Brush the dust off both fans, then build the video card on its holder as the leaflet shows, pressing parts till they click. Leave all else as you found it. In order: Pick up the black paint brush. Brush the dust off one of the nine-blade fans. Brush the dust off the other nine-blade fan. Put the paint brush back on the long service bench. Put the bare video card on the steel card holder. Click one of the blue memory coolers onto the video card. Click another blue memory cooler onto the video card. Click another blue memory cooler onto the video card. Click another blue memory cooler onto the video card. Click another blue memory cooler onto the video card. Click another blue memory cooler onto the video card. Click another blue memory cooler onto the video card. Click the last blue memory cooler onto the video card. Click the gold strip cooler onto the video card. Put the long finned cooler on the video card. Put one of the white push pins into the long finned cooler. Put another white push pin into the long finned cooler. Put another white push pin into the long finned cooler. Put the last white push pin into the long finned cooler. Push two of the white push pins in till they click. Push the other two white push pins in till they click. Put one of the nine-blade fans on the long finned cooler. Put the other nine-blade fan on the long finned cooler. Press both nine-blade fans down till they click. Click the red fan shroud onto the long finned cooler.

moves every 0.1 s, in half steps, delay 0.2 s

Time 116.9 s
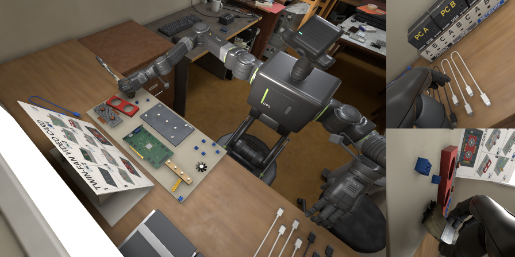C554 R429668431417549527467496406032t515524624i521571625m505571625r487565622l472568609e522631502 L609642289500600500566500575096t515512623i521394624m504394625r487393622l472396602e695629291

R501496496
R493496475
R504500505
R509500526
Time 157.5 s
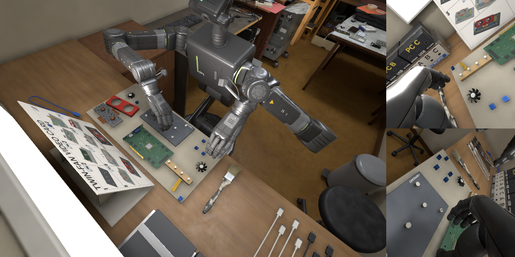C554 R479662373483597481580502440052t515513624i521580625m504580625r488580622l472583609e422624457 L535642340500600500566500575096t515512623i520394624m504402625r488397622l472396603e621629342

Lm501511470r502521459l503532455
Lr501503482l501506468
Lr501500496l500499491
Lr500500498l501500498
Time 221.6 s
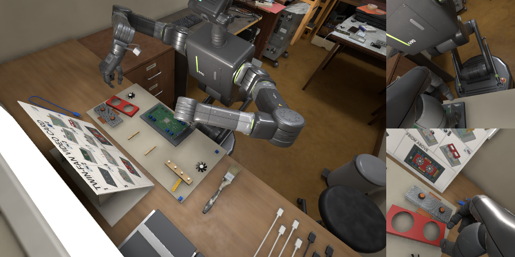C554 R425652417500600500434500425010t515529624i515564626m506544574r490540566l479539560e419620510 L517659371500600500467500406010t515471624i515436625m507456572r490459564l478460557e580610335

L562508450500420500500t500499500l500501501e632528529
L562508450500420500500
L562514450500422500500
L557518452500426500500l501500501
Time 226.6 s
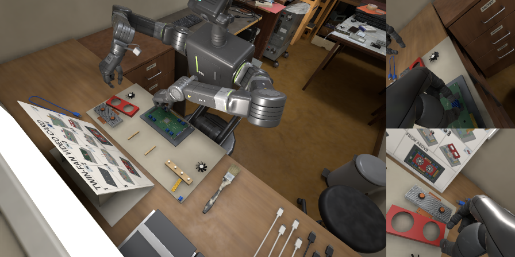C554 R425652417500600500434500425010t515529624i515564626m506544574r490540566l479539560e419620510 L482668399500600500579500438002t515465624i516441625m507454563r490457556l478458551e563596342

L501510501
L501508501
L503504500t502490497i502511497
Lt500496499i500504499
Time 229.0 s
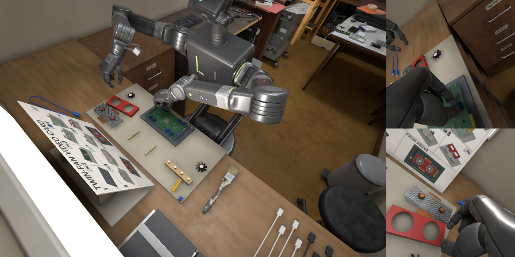C554 R425652417500600500434500425010t515529624i515564626m506544574r490540566l479539560e419620510 L482667399500600500582500443000t515461625i517448625m506456575r490460566l479461559e563594343

L501514501t500496499i501505499l501500497
L504520502t501494498i501507498m500500497r500500497
L506524500t501493497i501508497m500500497r500500497l501500498
L506524500t501491497i501509497m500500497l500499498
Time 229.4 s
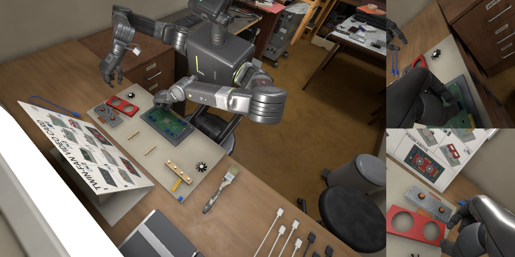C554 R425652417500600500434500425010t515529624i515564626m506544574r490540566l479539560e419620510 L482669399499600500582501443000t515460624i517450625m506456572r490460563l479461558e562595343

Lt502489497i502510496m500500497r500499498
Lt502488497i502511496m501500497r500499498l500499498
Lt502487496i502512495m501500497r500499498
Lt502486495i503514494m500500497r500499498l500499498
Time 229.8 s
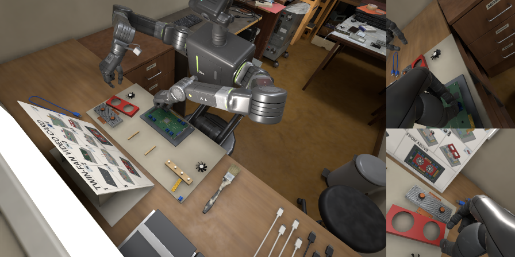C554 R425652417500600500434500425010t515529624i515564626m506544574r490540566l479539560e419620510 L482669400499600500582501443000t515460624i517450625m506456569r490460561l479460555e562595343

hold
L506516500t501484494i501516493m500499498r500499498l500499498
L507502502t500484494i494513494m500499498
L504490499t502487495i494512495m500499499
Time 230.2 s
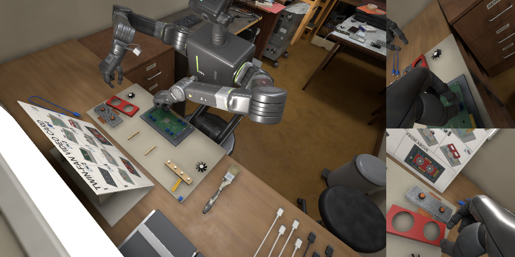C554 R425652417500600500434500425010t515529624i515564626m506544574r490540566l479539560e419620510 L482669399498600500582501443000t517460624i525451625m506456565r490458558l478459553e562595343

L502480496t504497498i496503498m500501504r500501502l500500501e508494500
L503468492t503508500i497490500m500502508r500501504l501502506e514492500
L506460483t502511501i496485501m500500507r500502508l500502504e523494498
L511462462i498485500m500500506l500501503e537510487
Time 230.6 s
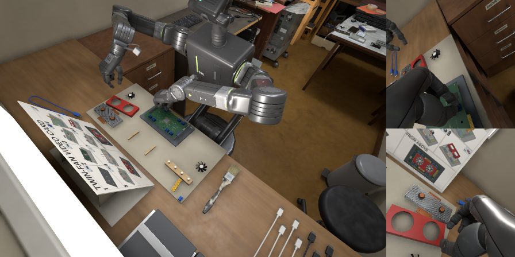C554 R425652417500600500434500425010t515529624i515564626m506544574r490540566l479539560e419620510 L482668400500600500582500443000t513459624i520451625m506456565r490458557l478459552e563595343

L516472430i498492500m500500502l500500502e554528476
L523486404i499497500m500500502r500500502e560542474
L526496396500502500500m500500501e563548474
L526500396l500500502e553544480
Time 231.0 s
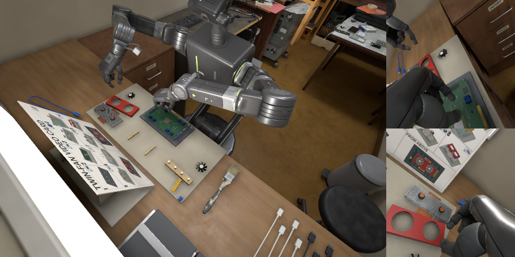C554 R425651417500600500434500425010t515529624i515564626m506544574r490540566l479539560e419620510 L484661392500600500582500443008t515470625i516437625m506457573r490460565l478460556e570596341

L524500395e551540485
L526502393e544534489
L524504395l501501501
L523502393
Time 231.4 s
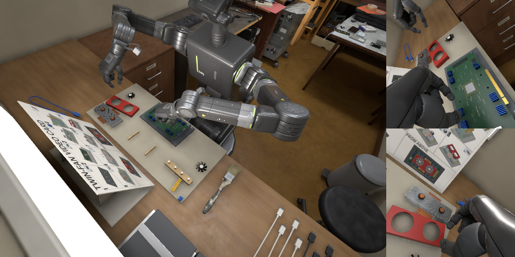C554 R425651417500600500434500425010t515529624i515564626m506544574r490540566l479539560e419620510 L489660370499600500582501442009t515471625i515436626m506457574r490460566l478460559e582605336

L524502395
L526502393500502500500e513520496
L524502395
L523502393
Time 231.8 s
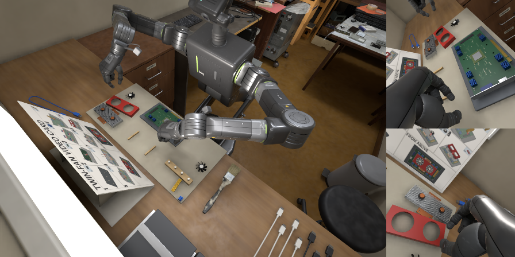C554 R425652417500600500434500425010t515529624i515564626m506544574r490540566l479539560e419620510 L493661349500600500582501442009t515471625i515436626m506457574r490460566l479461560e589612335

L523500393
L524502395e480508497
L524502395
L524504397
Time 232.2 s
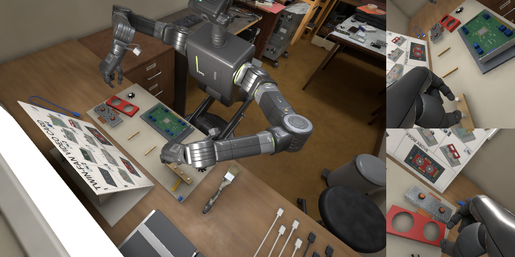C554 R425652417500600500434500425010t515529624i515564626m506544574r490540566l479539560e419620510 L498662327499600501581501441009t515471625i515436626m506457574r490460566l479461560e589616334

L524510400499502499500
L518518417
L513524447
L508522473
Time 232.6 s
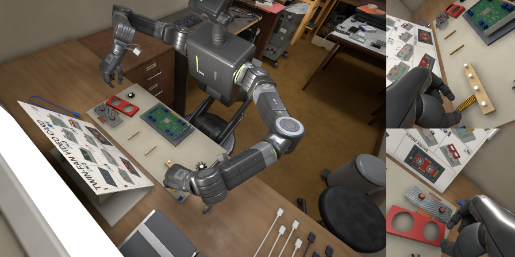C554 R425652417500600500434500425010t515529624i515564626m506544574r490540566l479539560e419620510 L503663306500600501581501441009t515471625i515436626m506457574r490460566l479461560e582618333

L503512492
hold
hold
hold
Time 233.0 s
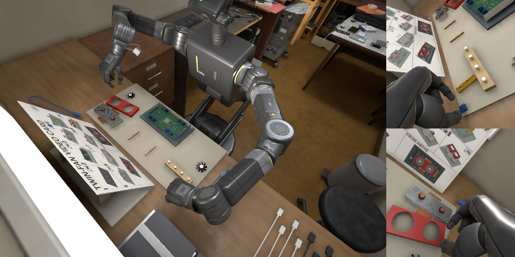C554 R425652417500600500434500425010t515529624i515564626m506544574r490540566l479539560e419620510 L504667298500600501580501441009t515471625i515436626m506457574r490460566l479461560e577621333

hold
hold
L501496501
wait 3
L500516503499498501500
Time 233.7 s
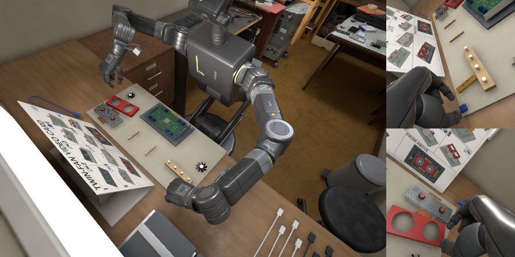C554 R425652417500600500434500425010t515529624i515564626m506544574r490540566l479539560e419620510 L504668298500600500580500441009t515471625i515436626m506457574r490460566l479461560e577621333

L500532503t500496500i500504500
L500542503500498500500t500494500i501506500e499512499
L500538500t500494500i501506500
L500524503t500494500i501507500
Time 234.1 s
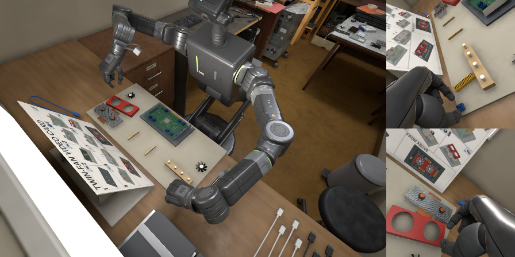C554 R425652417500600500434500425010t515529624i515564626m506544574r490540566l479539560e419620510 L504671298500600500581500441008t515470625i515436626m506457574r490460566l479461560e578622333

L501512501t500498500i500503500
Lt501492497i501506497r500500499l500500499
L503508500t501486495i502511495m500500497r500500497l500500498
Lt502482493i503516493l501500497
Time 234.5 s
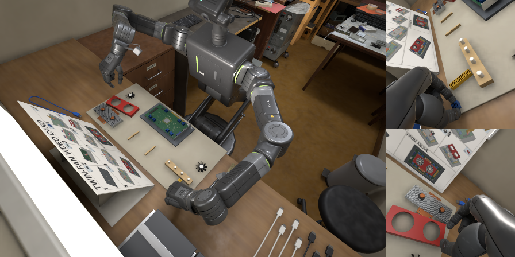C554 R425651417500600500434500425010t515529624i515564626m506544574r490540566l479539560e419620510 L503676298499600500581500442002t515467626i516442626m506457574r490460566l479461560e578624333

L503500503m500500497r500500497
L501482510500502500500m500500497r500500497l501499497
L496460523500508500500m500500497
L490448553500524500500t502484495m500500497r500500497l500500498
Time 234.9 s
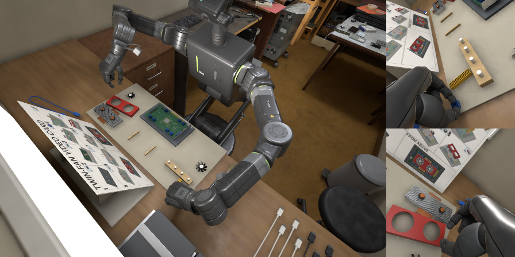C554 R425652417500600500434500425010t515529624i515564626m506544574r490540566l479539560e419620510 L503676298500600500581500442001t515465624i516442625m506456571r491460563l479461557e578624333

L482454586500538500500m500500497r500500497l500500498
L476472608500548500500e493482504
L474486612500550500500m500500497r499499497l500499498e483486502
L473492614500550500500e474492502
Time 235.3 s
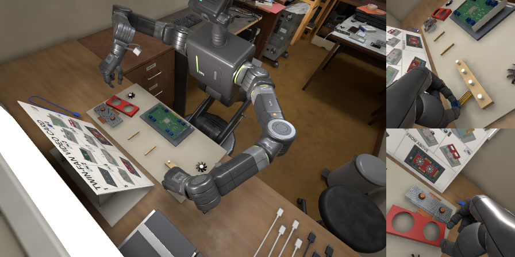C554 R425651417500600500434500425010t515529624i515564626m506544574r490540566l479539560e419620510 L501668311500600500569500427000t515465624i516442625m507456567r491460559l479461554e579621333

L473492614500552500500m500500497l500499498e467494503
L474492615500552500500e457494504
L474494615501552499500m500499498r500499499l500499499e452494507
L474494615501550499500e446494510
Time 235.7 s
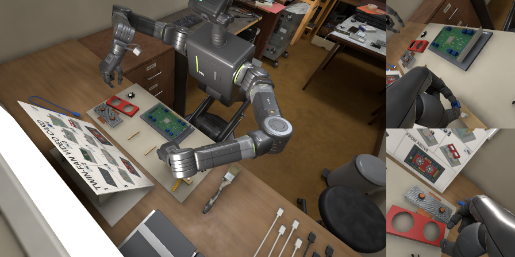C554 R425652417500600500434500425010t515529624i515564626m506544574r490540566l479539560e419620510 L495666333500600499539499408000t515465624i516442625m507456564r490459557l479459552e575618333

L473494614500550500500e437496512
L473492614501550501500r500498499e433494516
L475494614503552500500e426496520
L475492614501550499500e419494527
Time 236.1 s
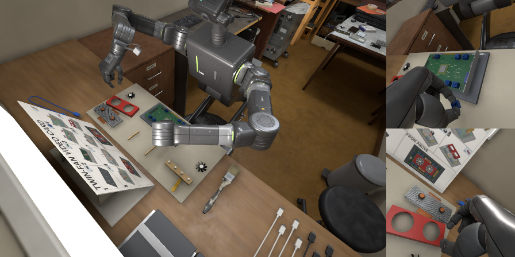C554 R425652417500600500434500425010t515529624i515564626m506544574r490540566l479539560e419620510 L489665357500600499504499400001t515465624i516442625m507455563r490459556l478459551e564616335

L474492612500550500500e416496533
L475492614500550500500e412494541
L477494612501550501500e412498547
L475498611501550501500e408500557
